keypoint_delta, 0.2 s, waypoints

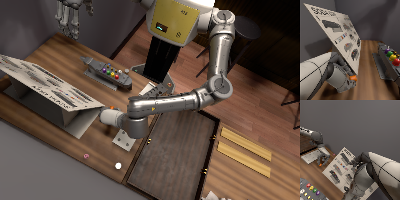R -152 392 449, 0 100 0, -35 0 -94, 104, tips 9 -10 133, 25 112 135, 7 113 135, -11 113 131. L -52 695 266, -1 85 53, 100 0 2, 5, tips 16 -33 135, 17 -62 136, 7 -48 71, -11 -45 63. Base. Camera 766, 17 89 42, 98 -19 0

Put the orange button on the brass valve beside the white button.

R500500500500499499500499500 L497483514500516466511516468t500494498i500506498m500500500r500500500 B500500500
